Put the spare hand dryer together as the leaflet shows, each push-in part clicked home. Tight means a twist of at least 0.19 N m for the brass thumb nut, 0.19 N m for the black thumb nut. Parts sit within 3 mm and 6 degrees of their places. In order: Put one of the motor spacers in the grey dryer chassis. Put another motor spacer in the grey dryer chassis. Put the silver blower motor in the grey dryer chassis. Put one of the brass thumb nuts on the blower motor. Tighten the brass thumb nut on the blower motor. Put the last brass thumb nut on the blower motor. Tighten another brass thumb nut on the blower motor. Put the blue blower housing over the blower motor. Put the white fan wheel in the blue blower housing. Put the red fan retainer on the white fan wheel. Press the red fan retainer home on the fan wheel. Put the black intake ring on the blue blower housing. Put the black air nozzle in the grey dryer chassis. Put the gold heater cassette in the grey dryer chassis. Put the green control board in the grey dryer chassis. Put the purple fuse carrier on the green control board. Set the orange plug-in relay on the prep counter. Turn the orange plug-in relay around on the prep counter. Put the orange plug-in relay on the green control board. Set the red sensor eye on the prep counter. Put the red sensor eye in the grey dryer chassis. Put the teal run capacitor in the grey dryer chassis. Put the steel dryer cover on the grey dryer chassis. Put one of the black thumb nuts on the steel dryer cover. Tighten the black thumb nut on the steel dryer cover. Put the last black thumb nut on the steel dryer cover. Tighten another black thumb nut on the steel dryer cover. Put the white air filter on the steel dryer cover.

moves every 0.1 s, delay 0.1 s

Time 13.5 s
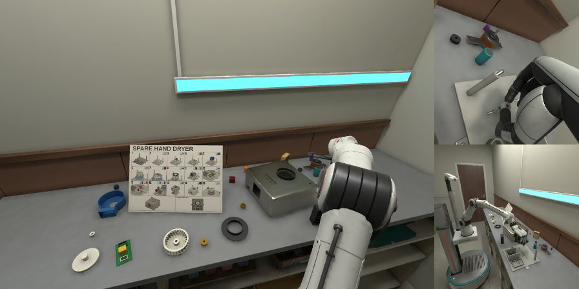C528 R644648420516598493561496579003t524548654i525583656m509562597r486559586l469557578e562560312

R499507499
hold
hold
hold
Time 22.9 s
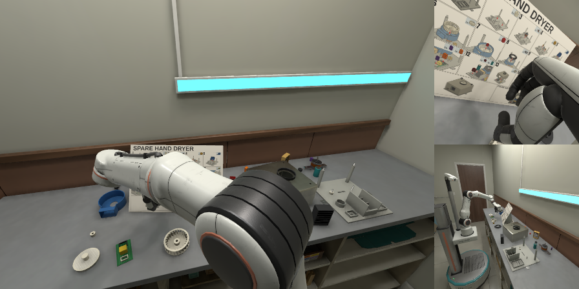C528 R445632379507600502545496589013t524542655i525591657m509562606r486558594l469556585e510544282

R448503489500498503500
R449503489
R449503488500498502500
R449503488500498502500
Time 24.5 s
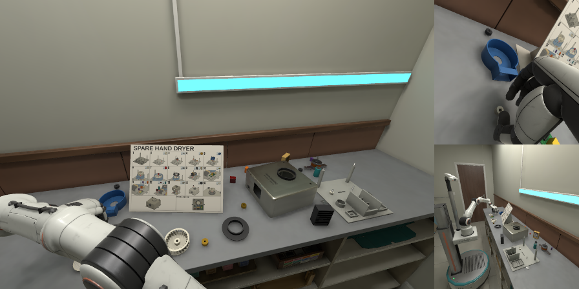C528 R380655365502600504539496592013t524542655i525591657m509562606r486558594l469556585e465575292

hold
hold
hold
R502498499
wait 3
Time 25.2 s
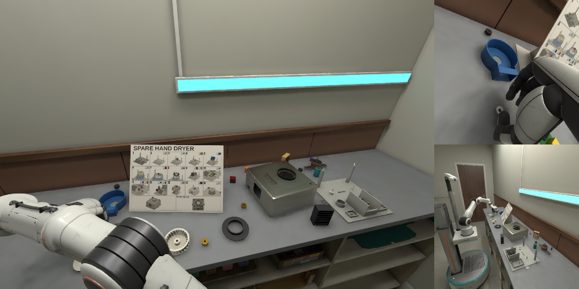C528 R380655365501600504539496592013t524542655i525591657m509562606r486558594l469556585e466575291

R501505500
R500511500
R500514500
R501512499
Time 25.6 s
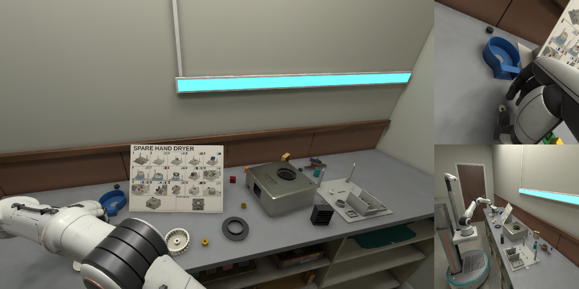C528 R380659365502600504539496592013t524542655i525591657m509562606r486558594l469556585e465576292

R502509499
R501506499
hold
R501500499
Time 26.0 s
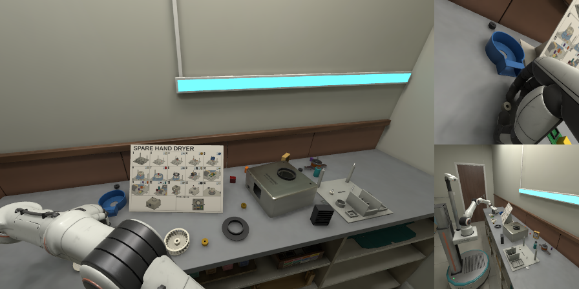C528 R380663365501600504539496592013t524542655i525591657m509562606r486558594l469556585e464577292

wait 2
Rt500505500i500495500
hold
Ri501495500
Rt500502500i501495500
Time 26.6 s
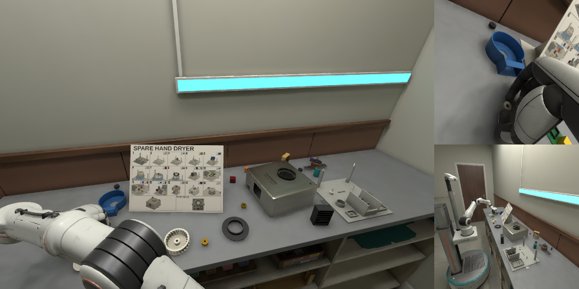C528 R380663365501600504539496592006t525547655i525587657m509562606r486558594l469556585e464577292

Rt500502500i501495500
Rt500502500i500495500
Rt500499499i500499499m500500499l501500499
Rt500502498i500497498m500500496r500500497l501500497
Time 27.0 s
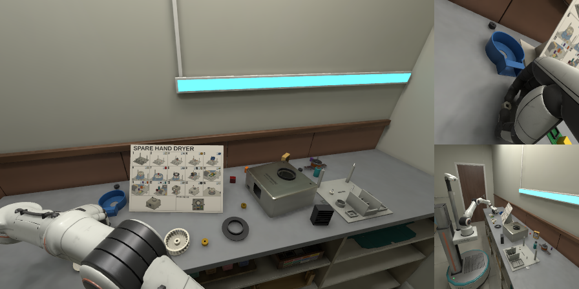C528 R380663365501600504539496592004t524547655i526583657m509562606r486558594l470556585e464577292

Rt500503498m500499495r500500496l501501496
Rt500505499i500496499m500500495r500500496l501501496
Rm500500495r500500496l501501496
Rt500503499i500497499m500500496r499500496
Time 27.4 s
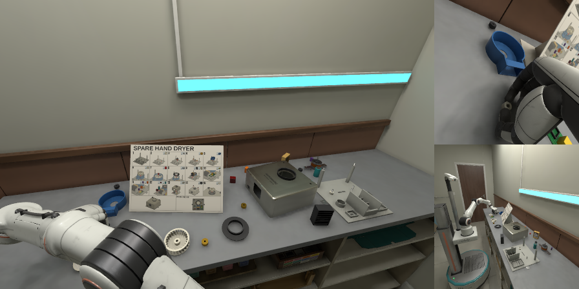C528 R380663365501600504539496592003t524548654i526583656m509562600r486557589l470557580e464577292

Rt500501499i500498499m500500496r499501496l500500497
Rm500501497l500501498
Rm500501499l500500499
R501496500m500500501r500501500
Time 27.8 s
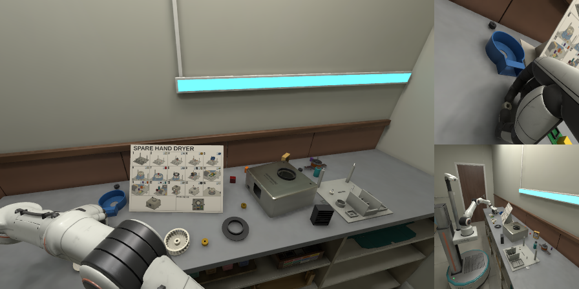C528 R380663365501600504539496592004t524547654i526583656m509562595r486558585l470558577e464577292

R501490500
R508484500500501501500
R520482501500502500500
R533482502499502500500
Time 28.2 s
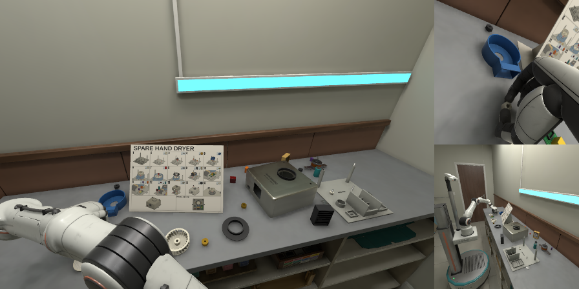C528 R383658366501600504540496591004t524547654i526583656m509562596r486559585l469557577e468573291

R543482503499503500500
R549482504500504500500
R551483504500504499500t501503499m500500499
R551483504500504499500t501504499i501497499m500501498r500501499l500501499
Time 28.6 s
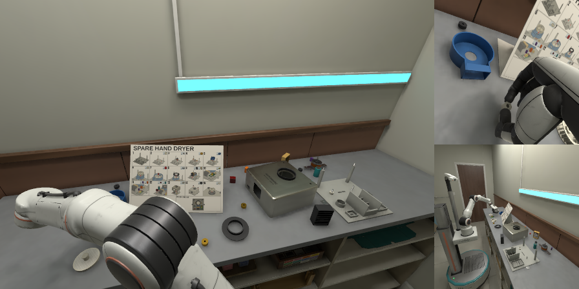C528 R403650367500600503545497589004t524547654i526583656m509562596r486559585l469557577e482558289

R551483504500504499500m500501497r500501497l500501498
R551483504500504499500i501496498m500501497l500501497
R551484504500505499500m500501497r499501497
R551484504500505499500t500504499m500501497r499501497l500501498
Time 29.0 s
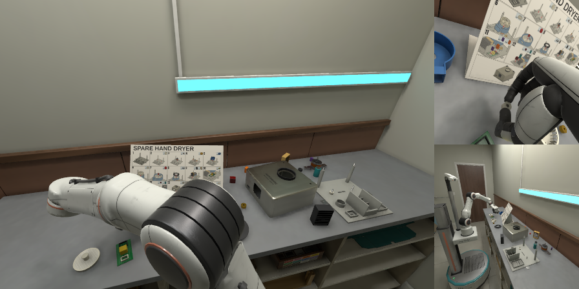C528 R423644369500600503549497587004t525548654i526583656m509563592r486559582l469558574e494550286

R550483505500504498500r500502498
R550483504499504498500
R551483504499504499500
R551484505500504499500
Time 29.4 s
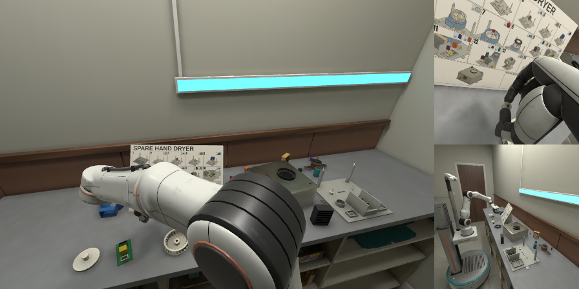C528 R444637371501600503554497584004t525548654i526583656m509564590r486561580l468559573e508544281

R551483505500504499500
R550484504500504498500
R547485504500504498500
R540487504500504499500
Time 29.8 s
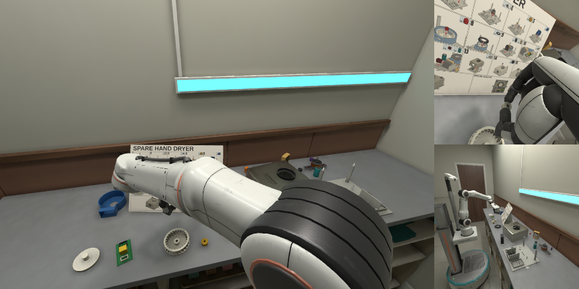C528 R466631373501600503559497581004t524548654i526583656m509564590r486561580l468559573e521540273

R529490503500503499500
R518494501
R508497500
hold
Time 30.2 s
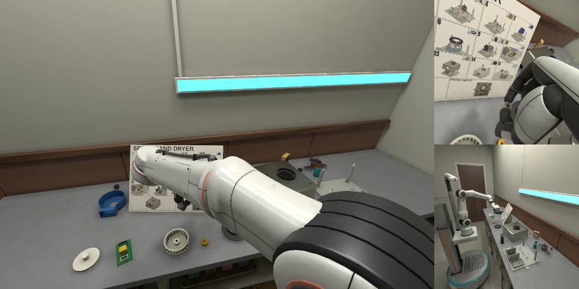C528 R477627374501600503561497579004t524548654i526583656m509564590r486561580l468559573e527539268

Rt500503499i500497499r499500500l501500500
Rt500502500i500498500m500499502r500499502l501499502
Rm500499504r500498503l501498503
Rm500499505r500498504l501498503
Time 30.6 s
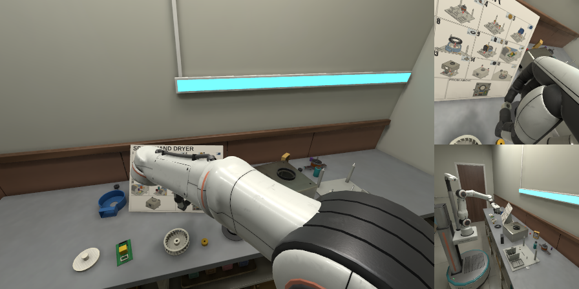C528 R477627374502600503562497579004t524548655i526583657m509563592r486560582l469558575e527539269

R500500501m500499504l501499502
hold
R501500500
hold
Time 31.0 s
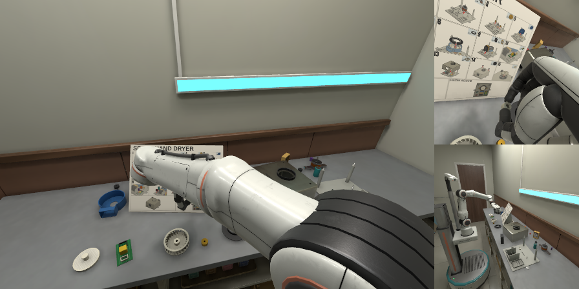C528 R477627374502600503562497579003t524548655i526583657m509562596r486559585l469557577e527540269

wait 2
B500495500
B500487500
B500477500
B500468500
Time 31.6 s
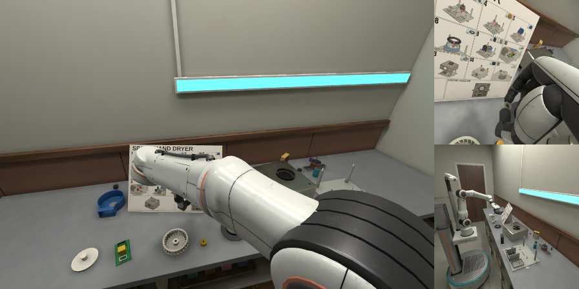C528 R477627374502600503562496579003t524548655i526583657m509562596r486559585l469557577e529539269

B500459500
B500453500
B499446500
B499441500
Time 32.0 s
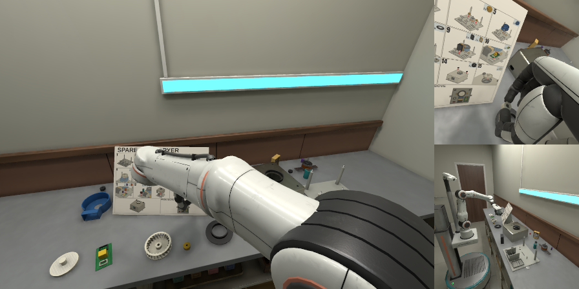C528 R477627374502600503562497579003t524548655i526583657m509562596r486559585l469557577e527539269

B500437500
B500434500
B500433500
B500433500
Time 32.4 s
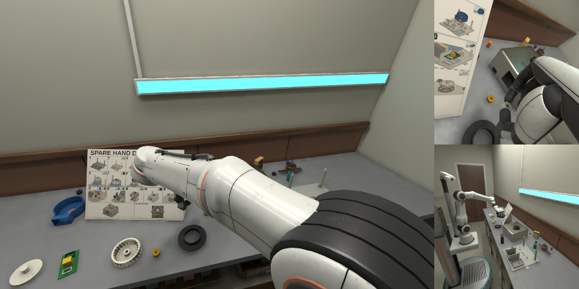C528 R477627374502600503562497579003t524548655i526583657m509562596r486559585l469557577e531540270

B500434500
B499436500
B499440500
B500444500
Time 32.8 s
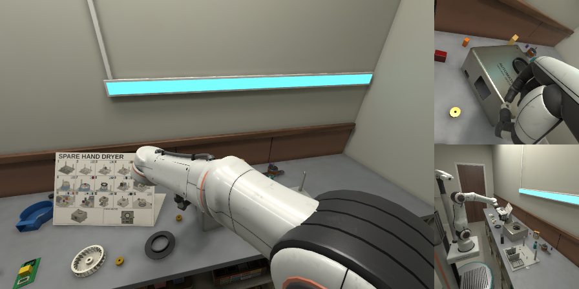C528 R477627374502600503561497579003t524548655i526583657m509562596r486559585l469557577e530540269

B500450500
B500457500
B500465500
B500474500
